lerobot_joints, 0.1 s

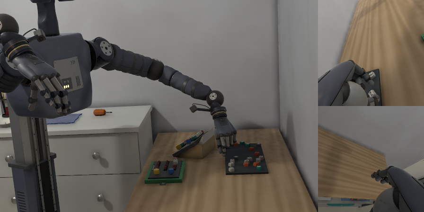R joints 36 100 -15 117 -87 72 -155, 435 -428 442, 0 0 -100, 100 0 0, 96, tips 15 -12 123, 21 106 124, 4 106 125, -13 107 122, -28 104 102. L joints 23 70 -44 80 109 -45 -60, 478 447 68, -2 0 -100, -71 70 1, 11, tips 15 -28 124, 16 -65 125, 6 -43 74, -10 -40 66, -22 -39 59. Torso joints 793. Base. Camera 1296 -1282 675, -53 83 -21, 85 52 -7
{"right_j1.pos": 36.2, "right_j2.pos": 100.4, "right_j3.pos": -14.5, "right_j4.pos": 116.9, "right_j5.pos": -87.4, "right_j6.pos": 71.7, "right_j7.pos": -154.7, "right_grip.pos": 100, "right_thumb_x.pos": 14.9, "right_thumb_y.pos": -12.0, "right_thumb_z.pos": 123.1, "right_index_x.pos": 21.1, "right_index_y.pos": 105.6, "right_index_z.pos": 124.2, "right_middle_x.pos": 3.9, "right_middle_y.pos": 106.3, "right_middle_z.pos": 125.3, "right_ring_x.pos": -12.6, "right_ring_y.pos": 106.7, "right_ring_z.pos": 121.6, "right_little_x.pos": -28.2, "right_little_y.pos": 104.4, "right_little_z.pos": 102.2, "left_j1.pos": 22.8, "left_j2.pos": 70.3, "left_j3.pos": -43.8, "left_j4.pos": 79.6, "left_j5.pos": 108.7, "left_j6.pos": -44.8, "left_j7.pos": -60.1, "left_grip.pos": 12, "left_thumb_x.pos": 15.0, "left_thumb_y.pos": -28.0, "left_thumb_z.pos": 124.0, "left_index_x.pos": 15.6, "left_index_y.pos": -65.1, "left_index_z.pos": 125.2, "left_middle_x.pos": 6.4, "left_middle_y.pos": -43.5, "left_middle_z.pos": 74.1, "left_ring_x.pos": -9.9, "left_ring_y.pos": -40.4, "left_ring_z.pos": 66.0, "left_little_x.pos": -21.7, "left_little_y.pos": -39.0, "left_little_z.pos": 59.5, "t1.pos": 792.9, "forward.pos": 0.0, "left.pos": 0.0, "turn_left.pos": 0.0}

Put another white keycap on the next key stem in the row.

{"right_j1.pos": 36.3, "right_j2.pos": 100.5, "right_j3.pos": -14.8, "right_j4.pos": 117.0, "right_j5.pos": -87.3, "right_j6.pos": 71.5, "right_j7.pos": -154.8, "right_grip.pos": 100, "right_thumb_x.pos": 14.9, "right_thumb_y.pos": -12.0, "right_thumb_z.pos": 123.1, "right_index_x.pos": 21.1, "right_index_y.pos": 105.6, "right_index_z.pos": 124.3, "right_middle_x.pos": 3.9, "right_middle_y.pos": 106.3, "right_middle_z.pos": 125.3, "right_ring_x.pos": -12.6, "right_ring_y.pos": 106.7, "right_ring_z.pos": 121.6, "right_little_x.pos": -28.2, "right_little_y.pos": 104.3, "right_little_z.pos": 102.2, "left_j1.pos": 24.7, "left_j2.pos": 68.5, "left_j3.pos": -46.9, "left_j4.pos": 78.7, "left_j5.pos": 98.2, "left_j6.pos": -35.3, "left_j7.pos": -40.2, "left_grip.pos": 12, "left_thumb_x.pos": 15.1, "left_thumb_y.pos": -27.8, "left_thumb_z.pos": 124.0, "left_index_x.pos": 15.5, "left_index_y.pos": -65.4, "left_index_z.pos": 125.2, "left_middle_x.pos": 6.5, "left_middle_y.pos": -43.3, "left_middle_z.pos": 74.0, "left_ring_x.pos": -10.0, "left_ring_y.pos": -40.4, "left_ring_z.pos": 66.2, "left_little_x.pos": -21.5, "left_little_y.pos": -39.0, "left_little_z.pos": 59.5, "t1.pos": 792.9, "forward.pos": 0.0, "left.pos": 0.0, "turn_left.pos": 0.0}
